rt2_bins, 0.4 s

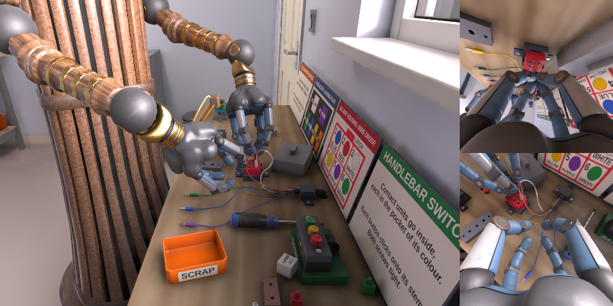R 504 126 906, -2 73 -68, 72 -46 -52, 36, tips 0 -28 178, 28 0 179, 0 28 179, -28 0 179. L 432 264 899, 52 -21 -83, -30 86 -40, 5, tips 0 13 179, 14 0 179, 0 -12 179, -12 0 179. Base. Camera 1070 -254 1275, -75 51 -43, 57 82 -1

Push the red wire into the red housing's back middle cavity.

0 128 128 128 128 128 128 208 128 128 128 128 128 128 128 128 128 128 128 128 127 129 123 128 128 128 252 128 128 128 128 128 128 128 128 128 128 128 128 128 128 128
